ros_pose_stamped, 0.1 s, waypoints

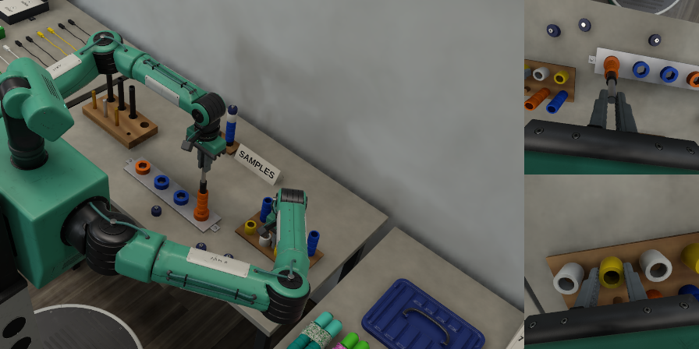R 562 -398 35, 0 0 -100, 0 100 0, 34. L 497 -133 230, 0 0 -100, 1 100 0, 12. Base. Camera -439 -969 1477, 59 40 -71, 65 -75 12
right_pose: {position: {x: 0.5620, y: -0.3984, z: 0.0352}, orientation: {x: -0.002, y: 1.000, z: 0.000, w: 0.001}}
right_gripper: {position: 0.0335}
left_pose: {position: {x: 0.4968, y: -0.1333, z: 0.2305}, orientation: {x: 0.005, y: 1.000, z: -0.001, w: 0.001}}
left_gripper: {position: 0.0116}
base: {forward: 0.0000, left: 0.0000, turn_left: 0.000}

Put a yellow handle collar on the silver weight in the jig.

right_pose: {position: {x: 0.5616, y: -0.3988, z: 0.0359}, orientation: {x: -0.002, y: 1.000, z: 0.000, w: 0.003}}
right_gripper: {position: 0.0284}
left_pose: {position: {x: 0.4967, y: -0.1336, z: 0.1920}, orientation: {x: 0.000, y: 1.000, z: 0.000, w: -0.001}}
left_gripper: {position: 0.0084}
base: {forward: -0.0001, left: 0.0001, turn_left: 0.000}
